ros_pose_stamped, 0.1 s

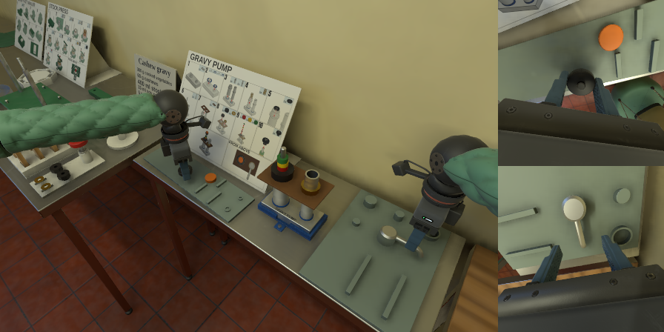R 742 -647 79, 0 0 -100, 86 -50 0, 65. L 903 -64 43, 0 0 -100, -88 -48 0, 41. Base. Camera 310 -368 637, 72 14 -68, 16 -99 -3
right_pose: {position: {x: 0.7420, y: -0.6469, z: 0.0785}, orientation: {x: 0.867, y: 0.499, z: -0.001, w: 0.000}}
right_gripper: {position: 0.0647}
left_pose: {position: {x: 0.9035, y: -0.0636, z: 0.0428}, orientation: {x: -0.861, y: 0.508, z: -0.001, w: 0.001}}
left_gripper: {position: 0.0406}
base: {forward: 0.0000, left: 0.0000, turn_left: 0.000}

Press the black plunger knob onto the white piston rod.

right_pose: {position: {x: 0.7418, y: -0.6470, z: 0.0786}, orientation: {x: 0.867, y: 0.499, z: -0.001, w: 0.000}}
left_pose: {position: {x: 0.9016, y: -0.0710, z: 0.0870}, orientation: {x: -0.861, y: 0.508, z: -0.001, w: 0.001}}
left_gripper: {position: 0.0366}
